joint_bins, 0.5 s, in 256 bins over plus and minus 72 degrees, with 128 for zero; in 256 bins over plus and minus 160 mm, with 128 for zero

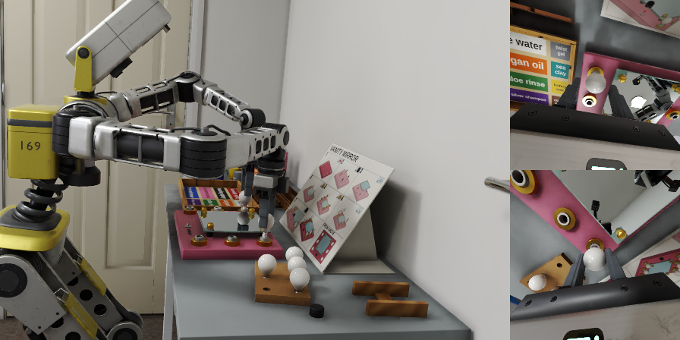R joints 88 36 -86 90 -91 94 -96, 489 -164 88, 0 0 -100, 51 86 0, 37. L joints 113 23 -118 87 -67 74 55, 485 101 104, -1 0 -100, -1 -100 0, 52. Torso joints 311. Base. Camera 205 -1303 430, 21 96 -18, 98 -19 8

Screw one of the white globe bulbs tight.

127 128 127 128 127 127 128 78 124 128 126 128 125 124 129 120 128 128 128 128
